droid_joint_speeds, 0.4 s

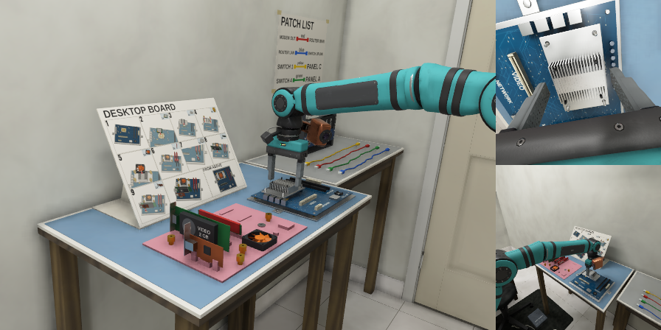R joints 11 25 77 0 78 79, 884 -158 861, 0 0 -100, 100 -1 0, 80. Base. Camera 332 849 1225, 54 -79 -28, -82 -57 6

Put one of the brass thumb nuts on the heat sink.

[-0.15, -0.12, 0.12, 0.00, 0.00, -1.01, 0.27, 0.000, 0.000, 0.000]
